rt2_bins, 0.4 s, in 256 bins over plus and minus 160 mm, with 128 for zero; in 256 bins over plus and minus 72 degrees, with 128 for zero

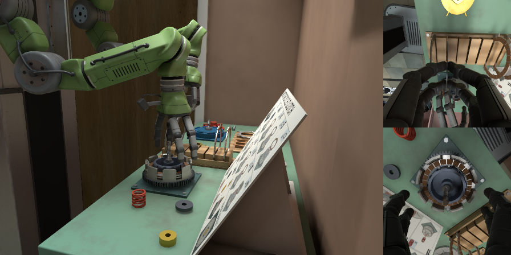R 431 -27 92, 4 2 -100, -78 62 -2, 125, tips 18 -71 147, 18 70 147, -18 70 147, -18 -71 147. L 373 149 152, -1 -23 -97, 99 11 -4, 0, tips 18 5 146, 18 -6 146, -18 -6 145, -18 5 145. Base. Camera 727 -634 306, -37 90 -23, 92 39 2

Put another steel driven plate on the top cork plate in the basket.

0 110 125 162 136 105 131 2 128 128 128 128 128 128 128 128 128 128 128 128 140 94 179 124 130 133 254 128 128 128 128 128 128 128 128 128 128 128 128 128 128 128
